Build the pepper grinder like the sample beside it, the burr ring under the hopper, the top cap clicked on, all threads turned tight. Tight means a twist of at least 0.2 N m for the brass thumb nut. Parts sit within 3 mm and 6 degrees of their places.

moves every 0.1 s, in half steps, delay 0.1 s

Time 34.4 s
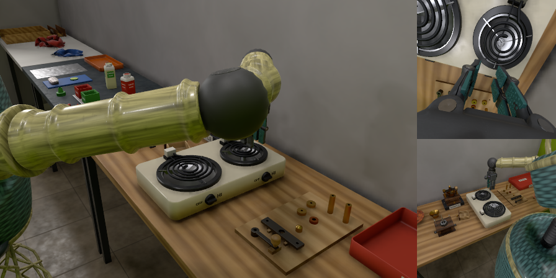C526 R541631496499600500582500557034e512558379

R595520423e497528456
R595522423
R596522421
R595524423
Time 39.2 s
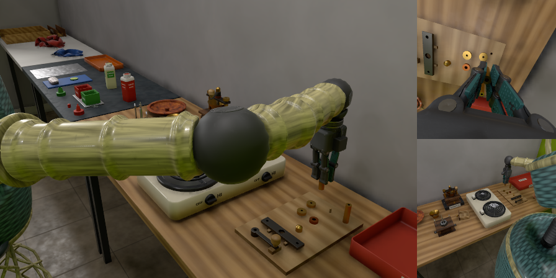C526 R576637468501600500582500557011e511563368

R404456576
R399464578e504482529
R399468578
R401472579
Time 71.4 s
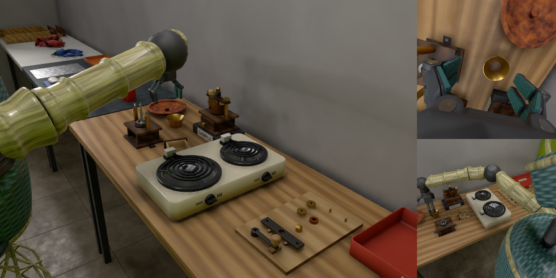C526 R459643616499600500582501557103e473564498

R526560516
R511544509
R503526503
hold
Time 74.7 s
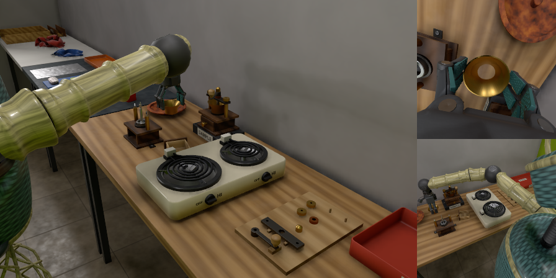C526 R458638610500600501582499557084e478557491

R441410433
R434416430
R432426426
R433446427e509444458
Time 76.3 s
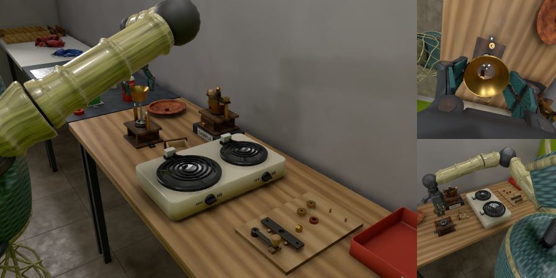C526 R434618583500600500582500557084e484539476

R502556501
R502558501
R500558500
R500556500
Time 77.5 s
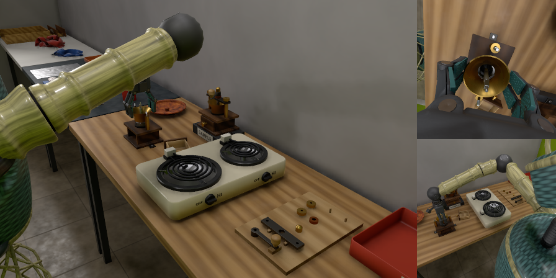C526 R434640583500600500582500557084e485548479

R499504502
R499504502
R498506499
R498508499
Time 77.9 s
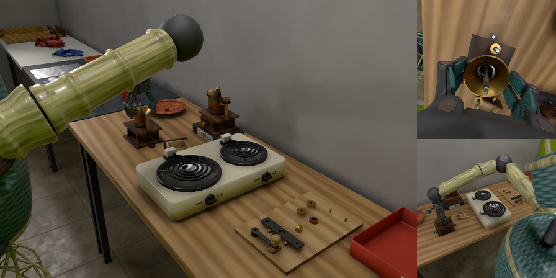C526 R434641583500600500582500557084e485549480

R500510500
R500510500
R500508500
R500508500
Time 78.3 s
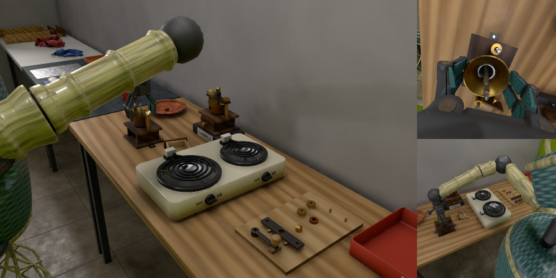C526 R434644583500600500582500557084e485550480

hold
R500498500
hold
hold
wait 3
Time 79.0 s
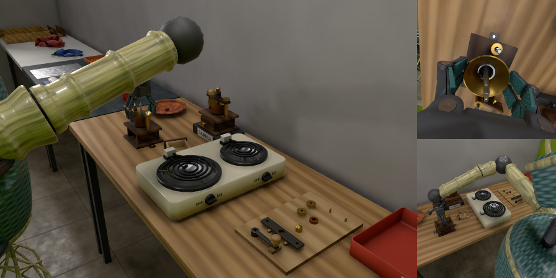C526 R434644583500600500582500557084e486551480

R498500499500500500518
hold
hold
hold
hold
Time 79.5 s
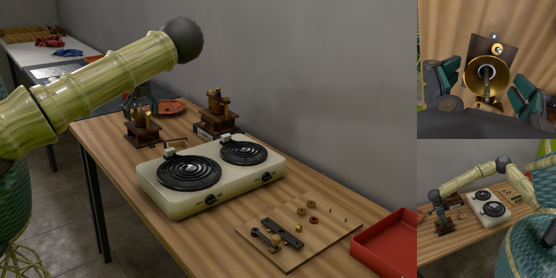C526 R434644583500600500582500557102e486550480

hold
R501472498
R508446491
R528434463
R549442434
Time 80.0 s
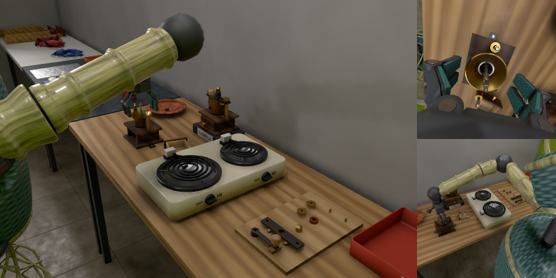C526 R435637581500600500582500557102e487545475

R568454414
R576470402
R578480399
R578488396
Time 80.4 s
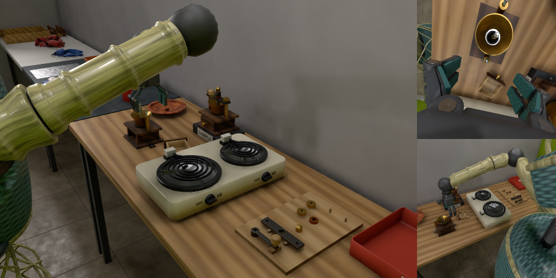C526 R450628563500600501582499557102e498540453

R581492396
R581496396
R580500397
R580502397e530516379
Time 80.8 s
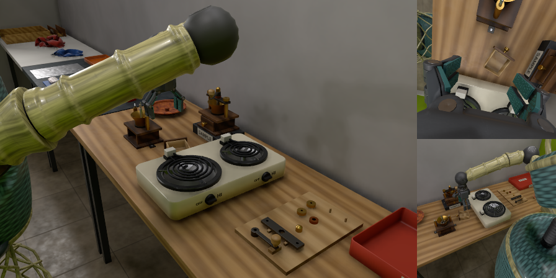C526 R466626541500600501582499557102e507540427

R581504396497498500500e525522378
R582508394e518520378
R579508394e511522380
R578510396e506526380
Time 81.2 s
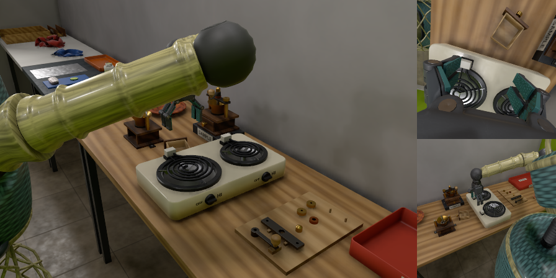C526 R484627518499600501582500558102e511545400

R578512396498500499500e500528383
R581512396e495530387
R578516396e489530387
R580518397e485536392
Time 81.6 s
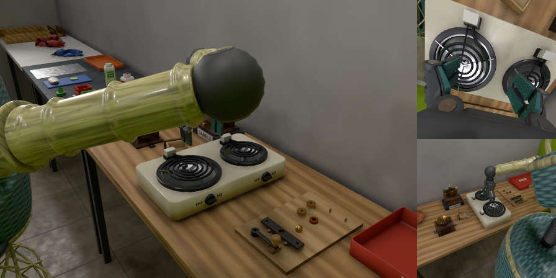C526 R501630496499600501581500558102e510551375

R580518397e482540397
R578520399e478540401
R577522397e474540409
R577524397e472540415
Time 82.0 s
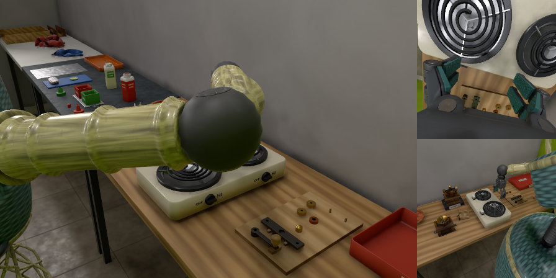C526 R519635471499600501581500558102e505560353

R576528399498498499500
R577532400
R576538402
R573542405
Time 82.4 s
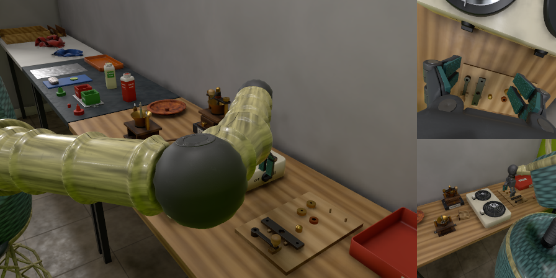C526 R536641450499600501581500559102e498569336

R563548414497500497500
R553552430
R535548454
R519540474
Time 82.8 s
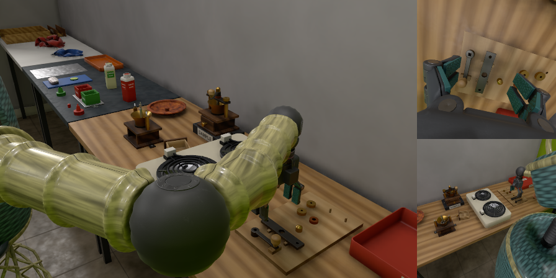C526 R547651435499600500581500559102e494574329

R506522492
hold
hold
hold
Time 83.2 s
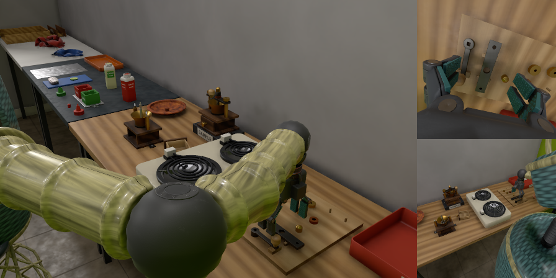C526 R549655433500600500581500559102e494575328

hold
hold
R497498503
hold
hold
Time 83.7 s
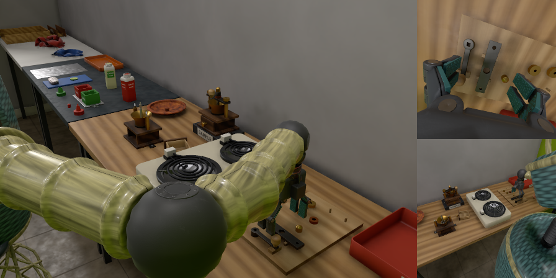C526 R548655434500600500581500559102e494575329

hold
R500500500500500500460
R499500502500500500460
R499498502500500500460
R500506500501500498460
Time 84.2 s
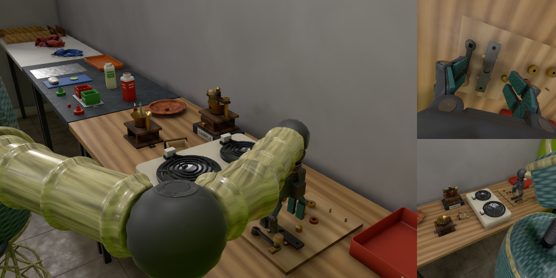C526 R548654434500600499581501559059e495575329

R500506500503500500477
hold
hold
hold
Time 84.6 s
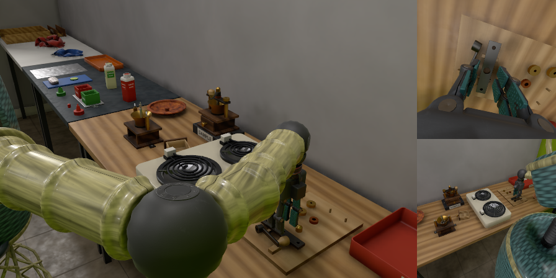C526 R548655433500600500581500559039e494575328

R499498502
hold
hold
hold
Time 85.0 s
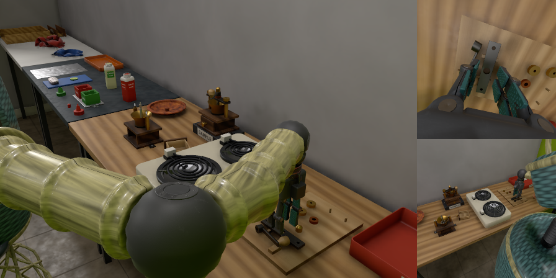C526 R548655434500600500581500559039e494575328

R500516500498498499500
R503530500498496499500
R502532501500496500500
R503536500
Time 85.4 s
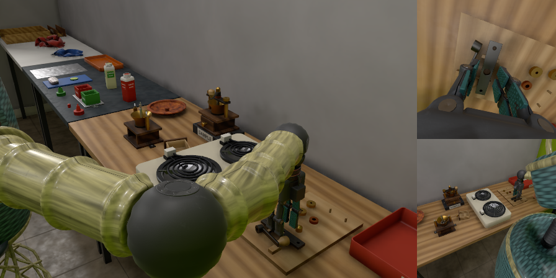C526 R548657434500600499580501560040e495575330

R504534498
R503518497
hold
hold
